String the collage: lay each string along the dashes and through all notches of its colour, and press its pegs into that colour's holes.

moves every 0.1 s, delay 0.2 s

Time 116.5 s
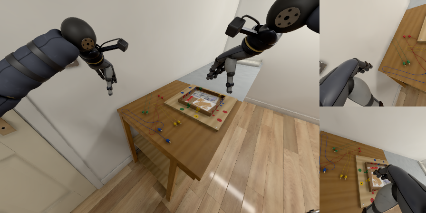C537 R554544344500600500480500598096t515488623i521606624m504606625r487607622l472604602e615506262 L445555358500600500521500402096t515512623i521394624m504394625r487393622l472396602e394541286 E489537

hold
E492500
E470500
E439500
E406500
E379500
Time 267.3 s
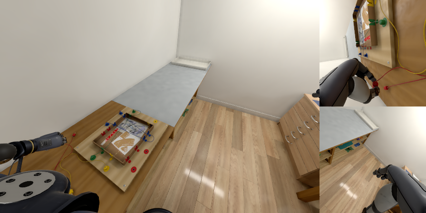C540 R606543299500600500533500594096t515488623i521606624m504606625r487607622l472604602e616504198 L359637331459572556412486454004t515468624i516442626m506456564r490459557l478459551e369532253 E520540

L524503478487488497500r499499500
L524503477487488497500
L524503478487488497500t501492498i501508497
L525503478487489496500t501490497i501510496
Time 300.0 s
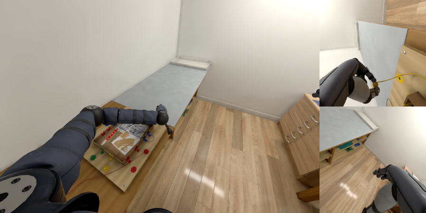C540 R606543299500600500533500594096t515488623i521606624m504606625r487607622l472604602e616504198 L492633388443565550434500424004t515468624i516442626m506456568r490460560l479460555e428580328 E520540

L506452511495501495500
L505460510496500495500
L503482507495500494500m500499498r500499499l500499499
L501506503493500492500
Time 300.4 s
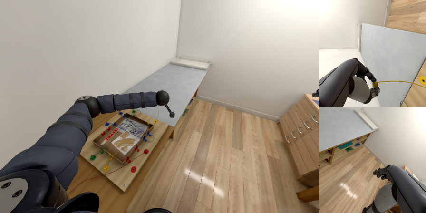C540 R606543299500600500533500594096t515488623i521606624m504606625r487607622l472604602e616504197 L495611393449573545433500425004t515468624i516442626m506456565r490459558l478459552e427570330 E520540

L496529504491500490500e491510496
L491541507490500489500r499499499e488514494
L480539515491500490500t501491498e483513492
L470530524493500491500t501489497i502511496
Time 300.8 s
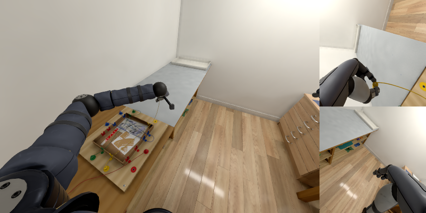C540 R606543299500600500533500594096t515488623i521606624m504606625r487607622l472604602e615504198 L496611395458583537433500425004t515468624i516442626m506455563r490458557l478458551e425570330 E520540

L465522529494499493500t501487496i502512495
L464518531494499494500t502485496i503514495
L464517531495499495500t502487496i502512496
L466518531495499495500t502485495i502514495
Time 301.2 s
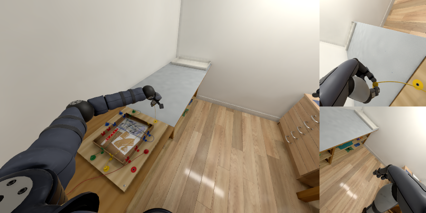C540 R606543299500600500533500594096t515488623i521606624m504606625r487607622l472604602e616504197 L485626404470592526434500425004t515468624i516442625m506455563r490458556l478458551e419575327 E520540

L475522532494499494500t502484495i502516494
L489526529494499494500t502483494i503518493
L508528515492499495500
L524525498489500494500
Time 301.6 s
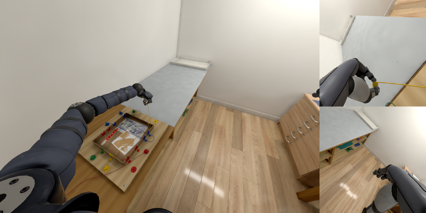C540 R606542299500600500533500594096t515488623i521606624m504606625r487607622l472604602e616505198 L471635418477596517435498424004t515467624i516442625m506455563r490458556l478458551e421577327 E520540

L528516478487501493500
L523507463486501492500t502488497i501512496r500499499
L515503462486501490500t502490497i501510496e482503496
L511502468486502488500t502488496i502512495
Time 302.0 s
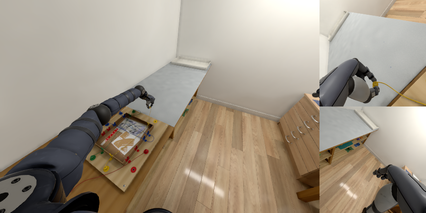C540 R606543299500600500533500594096t515488623i521606624m504606625r487607622l472604602e615504197 L478645417487599501435492425003t515467624i517442626m506455563r490458556l478458551e433581329 E520540

L507502477487502486500t502486495i502514495
L505502483489501485500t502484495i502516495
L501501487490500485500t501483494i503519493
L499501489490500484500t500488496i502514495
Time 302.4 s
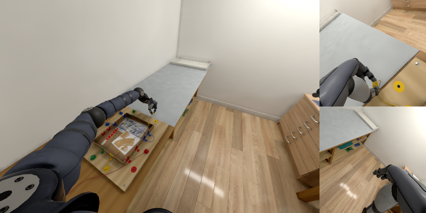C540 R606542299500600500533500594096t515488623i521606624m504606625r487607622l472604602e616504198 L485646403504598482431490428004t516468624i516442625m506455563r490457556l478458551e428584327 E520540

L498502490490499484500t500493498i501509497
L499503490490499485500t501492498
L498504490490499485500
L498504491490499486500
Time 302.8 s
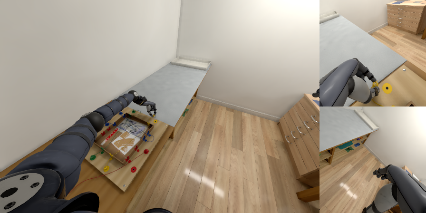C540 R606542299500600500533500594096t515488623i521606624m504606625r487607622l472604602e616504198 L486647397527591468430496429004t515468624i516442626m507455563r490457556l478458551e426589325 E520540

L499503494494500491500
L500501498
hold
hold
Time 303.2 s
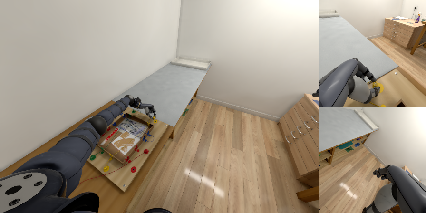C540 R606542299500600500533500594096t515488623i521606624m504606625r487607622l472604602e616504197 L486648393544579457430500428005t515469624i516442626m507455563r490457556l478458551e428593323 E520540

hold
hold
hold
hold
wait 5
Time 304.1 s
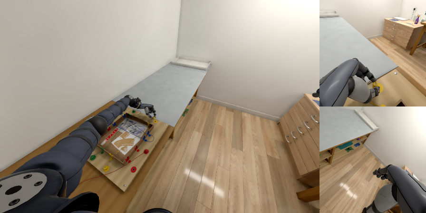C540 R606542299500600500533500594096t515488623i521606624m504606625r487607622l472604602e616504197 L486648393544579457430500429005t515469624i516442626m507455563r490457556l478458551e429593323 E520540

hold
hold
hold
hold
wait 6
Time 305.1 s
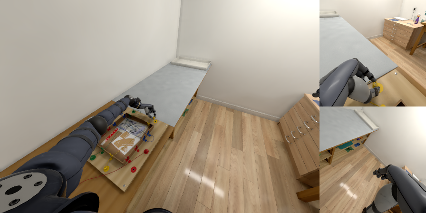C540 R606542299500600500533500594096t515488623i521606624m504606625r487607622l472604602e616504197 L486648393544579457430500429005t515469624i516442626m507455563r490457556l478458551e429593323 E520540

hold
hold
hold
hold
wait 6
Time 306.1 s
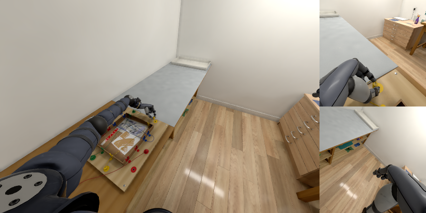C540 R606542299500600500533500594096t515488623i521606624m504606625r487607622l472604602e616504197 L486648393544579457430500429005t515469624i516442626m507455563r490457556l478458551e429593323 E520540

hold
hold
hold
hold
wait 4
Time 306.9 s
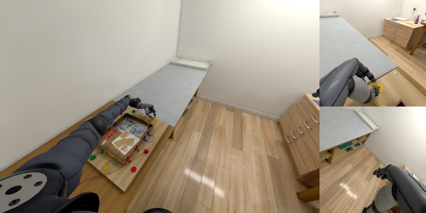C540 R606542299500600500533500594096t515488623i521606624m504606625r487607622l472604602e616504197 L486648393544579457430500429005t515469624i516442626m507455563r490457556l478458551e429593323 E520540

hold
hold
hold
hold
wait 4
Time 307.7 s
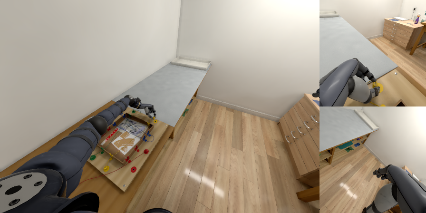C540 R606542299500600500533500594096t515488623i521606624m504606625r487607622l472604602e616504197 L486648393544579457430500429005t515469624i516442626m507455563r490457556l478458551e429593323 E520540

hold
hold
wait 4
L500499501501499501500
L497498509505499504500
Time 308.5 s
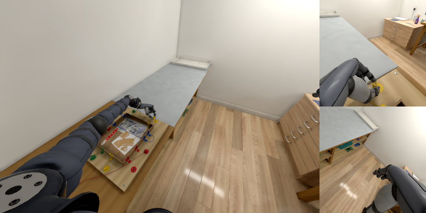C540 R606542299500600500533500594096t515488623i521606624m504606625r487607622l472604602e616504197 L486648393544579457430500429005t515469624i516442626m507455563r490457556l478458551e429593323 E520540

L494498518510498508500
L494497524512497510500
L494497525513497510500
L495496525514498511500
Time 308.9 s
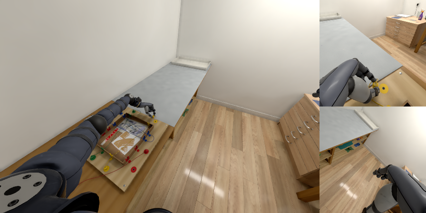C540 R606542299500600500533500594096t515488623i521606624m504606625r487607622l472604602e616504197 L485647397540584464431501427005t515469624i516443626m507455563r490457556l478458551e428591324 E520540

L494497524514498511500t501489497i502511496
L494496525514498511500t501490498i502510497
L494497525514498511500
L494496525514498511500t501491498i501509497
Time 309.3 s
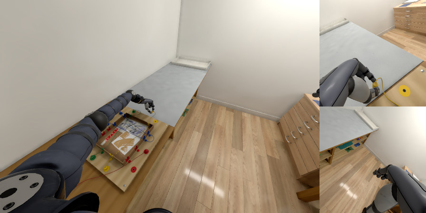C540 R606542299500600500533500594096t515488623i521606624m504606625r487607622l472604602e615504197 L481646409526595483433505426005t515469624i516443625m507455563r490457556l478458551e430588326 E520540

L495497523514499511500
L497497517512500509500
L500499507509502507500e496497501
L506501489502505501500e485500497
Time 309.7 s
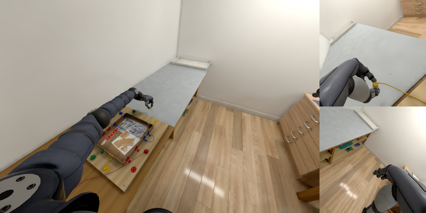C540 R606542299500600500533500594096t515488623i521606624m504606625r487607622l472604602e615504197 L478645421510599504434510426005t514469624i516443626m507455563r490457556l478458551e433585328 E520540

L511502471494507495500
L513504462489507492500t501490497
L513503462487507491500i502510497
L510502468486504491500t501488497i502512496
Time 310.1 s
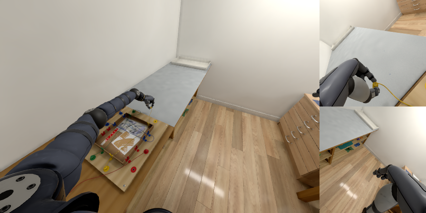C540 R606542299500600500533500594096t515488623i521606624m504606625r487607622l472604602e615504197 L480645417508599507429510430005t514469625i516443626m507455563r490457556l478458551e428585326 E520540

L506501476485501491500t502486496i502514495
L503501482484499490500t502488497i502512496
L501502486485498490500t502490498i502509497
L500503489485497490500
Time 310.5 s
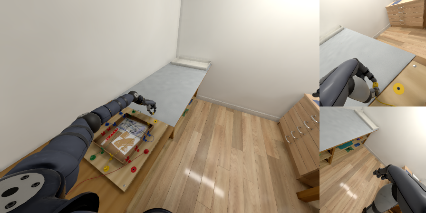C540 R606542299500600500533500594096t515488623i521606624m504606625r487607622l472604602e615504198 L485646402521597487426507433004t514469624i516443626m507455563r490457556l478458551e423589324 E520540

L499503490485497490500
L498503489486497490500i501510497
L499504490488498490500
L499502494492499494500
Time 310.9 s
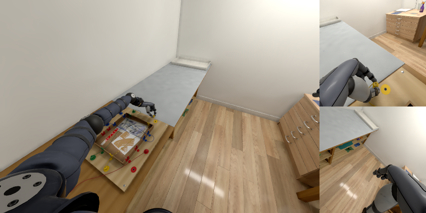C540 R606542299500600500533500594096t515488623i521606624m504606625r487607622l472604602e616504197 L486647396536587467430502429005t514469625i517443626m507455563r490457556l478458551e425591323 E520540

hold
hold
L500500500
hold
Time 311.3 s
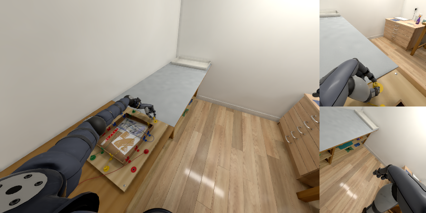C540 R606542299500600500533500594096t515488623i521606624m504606625r487607622l472604602e615504197 L486647393545579457431500428005t514469625i516443626m507455563r490457556l478458551e427593323 E520540

hold
hold
hold
hold
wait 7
